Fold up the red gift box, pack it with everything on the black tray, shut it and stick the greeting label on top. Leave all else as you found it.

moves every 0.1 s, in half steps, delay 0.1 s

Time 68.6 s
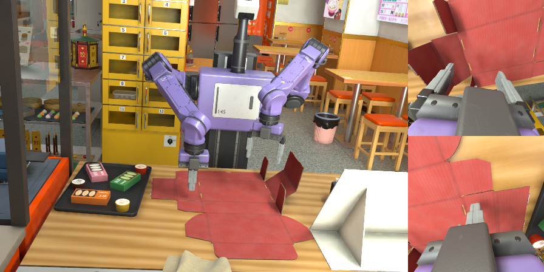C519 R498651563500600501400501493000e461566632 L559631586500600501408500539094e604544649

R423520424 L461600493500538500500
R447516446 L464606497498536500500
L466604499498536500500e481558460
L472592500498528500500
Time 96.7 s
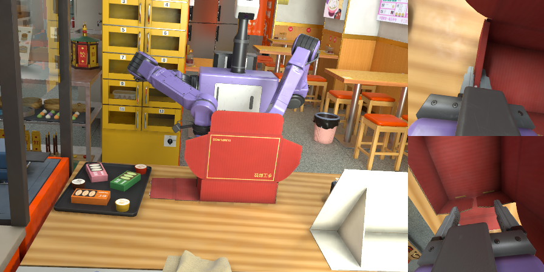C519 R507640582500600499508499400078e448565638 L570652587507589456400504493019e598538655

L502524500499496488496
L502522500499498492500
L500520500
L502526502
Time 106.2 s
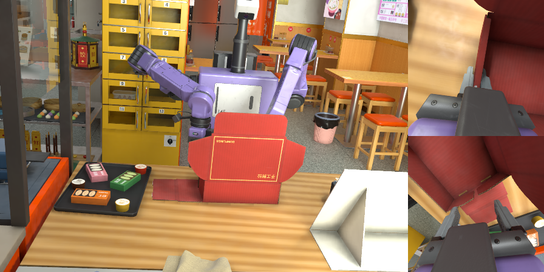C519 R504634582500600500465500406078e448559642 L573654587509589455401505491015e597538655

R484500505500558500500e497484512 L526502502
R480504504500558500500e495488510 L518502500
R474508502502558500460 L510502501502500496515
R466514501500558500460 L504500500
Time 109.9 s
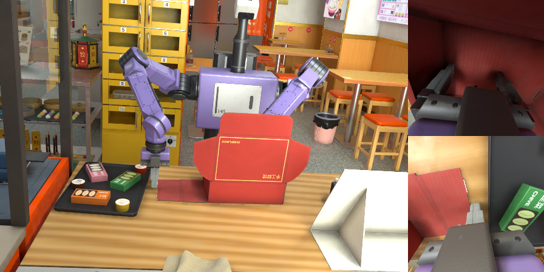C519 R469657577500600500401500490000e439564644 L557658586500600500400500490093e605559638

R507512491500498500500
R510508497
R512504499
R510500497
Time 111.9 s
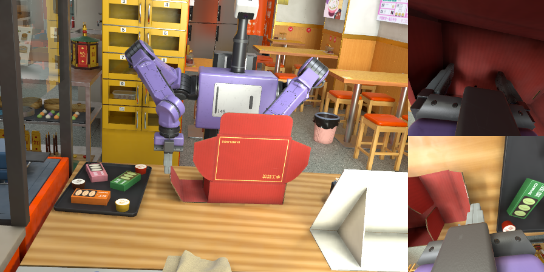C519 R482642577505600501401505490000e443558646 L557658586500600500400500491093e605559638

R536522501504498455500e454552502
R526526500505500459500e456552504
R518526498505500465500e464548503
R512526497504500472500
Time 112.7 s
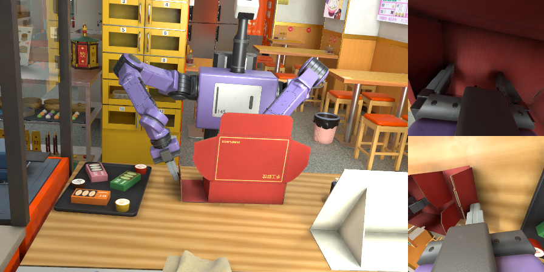C519 R489649578544590505411544490000e432573647 L557658586500600500400500491093e605559638

R502536498503500470500
R508512499503500484500
R516486499502500496500
R526464500501500508500
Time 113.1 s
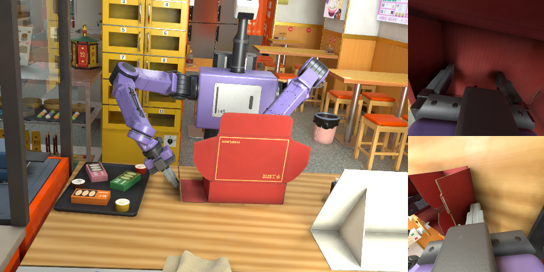C519 R489653578558582506419558491000e429578647 L557658586500600500400500491093e605559638

R534452501499500516500
R536454501498500524500
R538458501496500528520e531450491
R548460502498500528500
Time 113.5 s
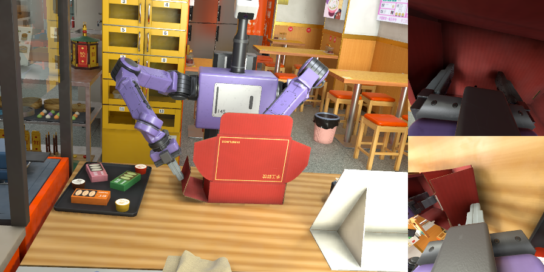C519 R494645579550587505414550491000e433570647 L557658586500600500400500491093e605559638

R558464503498500524500
R548476502499498516500
hold
hold
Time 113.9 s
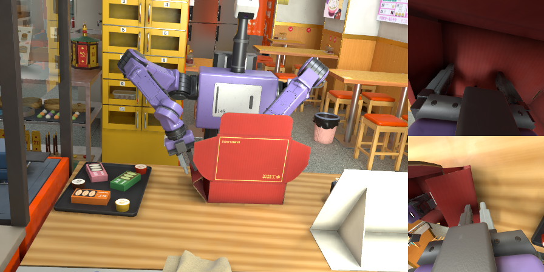C519 R502639580538592504408539490020e439564645 L557658586500600500400500491093e605559638

R504504498500500502500
hold
R502506498
hold
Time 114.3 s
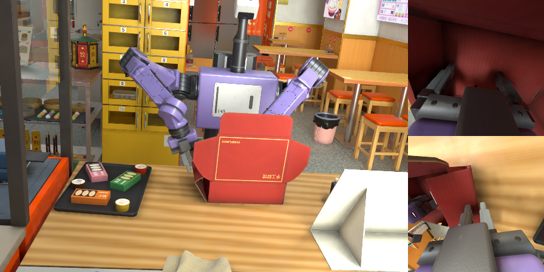C519 R502639580538593504408538490020e439563645 L557658586500600500400500491093e605559638

hold
R516504499
R534504501500500504518
R548504502501500506500
R552508502501500508515
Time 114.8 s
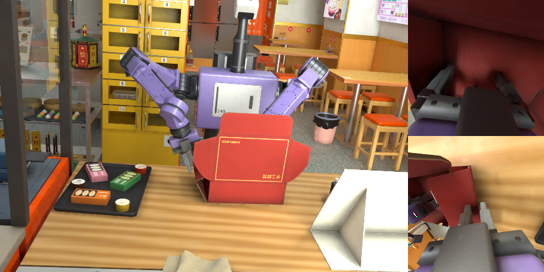C519 R505639580537593504408537490038e442562644 L557658586500600500400500491093e605559638

R552512504
R550514504
R544516502
R538518501500498504500
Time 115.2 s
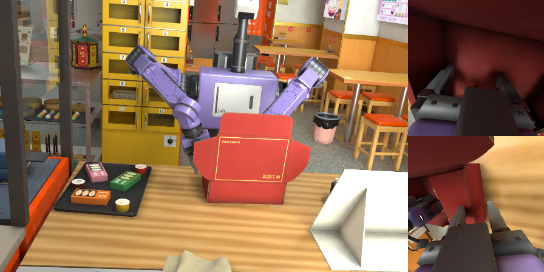C519 R514639581535594504407535490050e447560641 L557658586500600500400500491093e605559638

R526520500499498516500
R514522499497500532500e559478485
R506522497496500545500
R500522496496500547500
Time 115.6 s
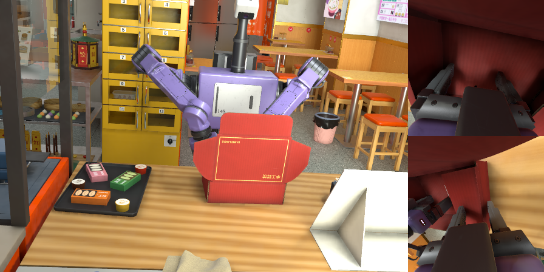C519 R518642582525597503404525489050e456557639 L557658586500600500400500491093e605559638

R496524494495500541500
R489528493495500531500
R489532493484500519500 L504520502
R489534493473500512496 L504516502
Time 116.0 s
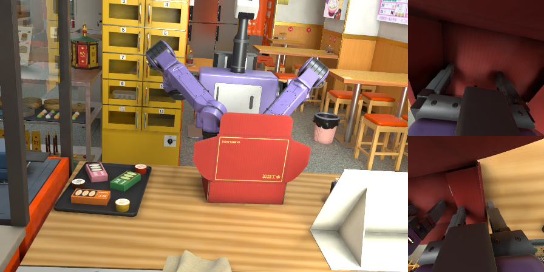C519 R517646581503600500401503489050e466554638 L557658586500600500400500491093e605559638

R492534495462500507500
R490532497458500506492
R490524499458498506500e533456529
R490518499458496506492
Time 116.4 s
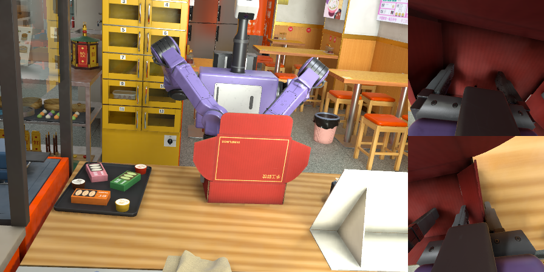C519 R516651581498598478401496489038e470547642 L557658586500600500400500491093e605558638

R490510497460496503500
R490508499466498499491
R488506501478498500500
R492504503
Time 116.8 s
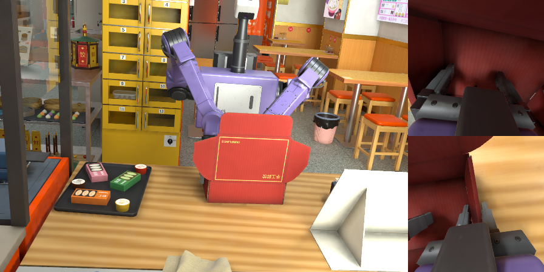C519 R514652580499590457401494489024e480540648 L557658586500600500400500491093e605558638

R492504501496500502490
R492504501500500502490
R500500496500500502493 L498502496500500500500
hold
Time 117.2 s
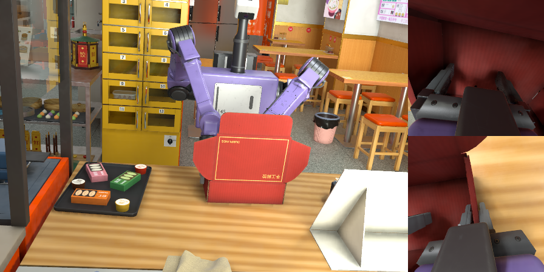C519 R513652581500589454401495489016e481539649 L557658587500600500400500491093e605558638

hold
L500502498
hold
hold
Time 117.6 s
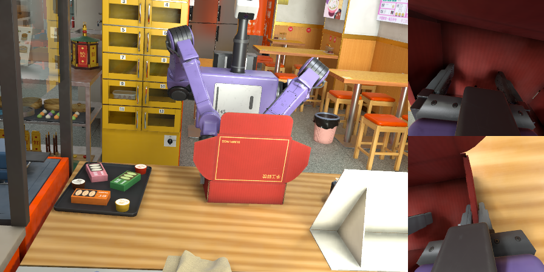C519 R513652580501589455401495489015e481539649 L557658586500600500400500491093e605558638

hold
hold
hold
R502502500
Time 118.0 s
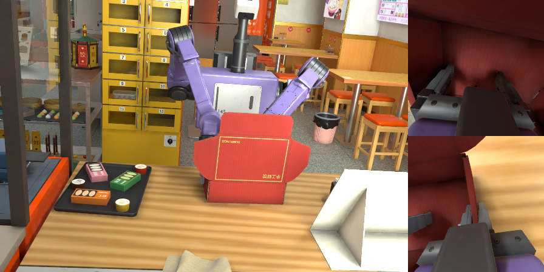C519 R513652580500589454401495489014e481539649 L557658586500600500400500491093e605558638

hold
hold
hold
hold
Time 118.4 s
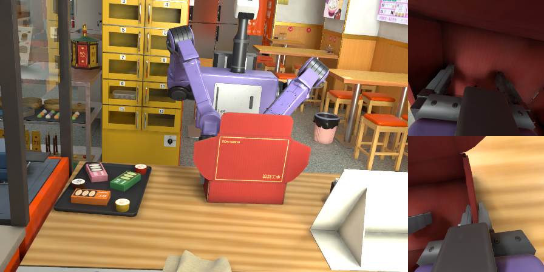C519 R513652580500589454401494489014e481539649 L557658586500600500400500491093e605558638

R502502500500500504514
R502508500501502506500 L500498500
R502516500499502508487 L502494500
R500522500
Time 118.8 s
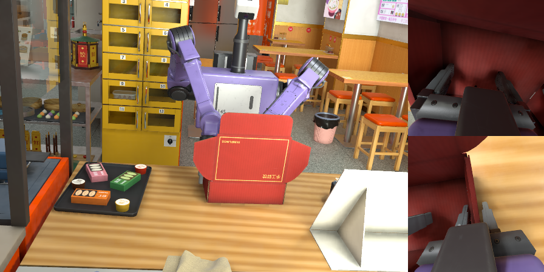C519 R514653580499589455401493489027e483540649 L557658586500600500400500491094e605558638

R500524500
R500528502 L500500500
R500528500502500504497
R500528500
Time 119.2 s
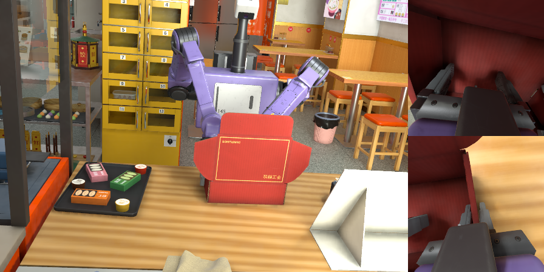C519 R514654580497589454401492490017e485540648 L557657586500600500400500491094e605558638

R500528500
hold
R500526498496500502500
hold
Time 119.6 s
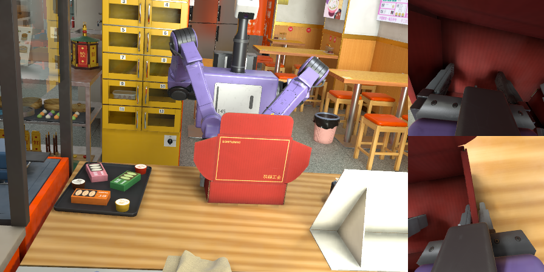C519 R514655581497590456401492490017e484541647 L557657587500600500400500491094e605558638

hold
hold
hold
hold
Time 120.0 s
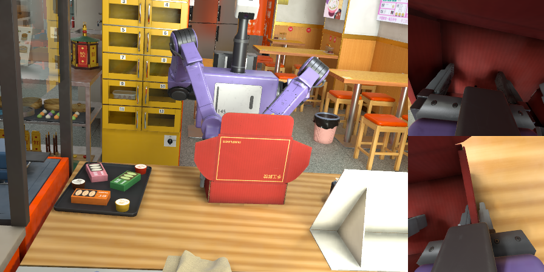C519 R514656581497590457401492491017e484541647 L557657586500600500400500491094e605558638

hold
hold
L498500498
hold
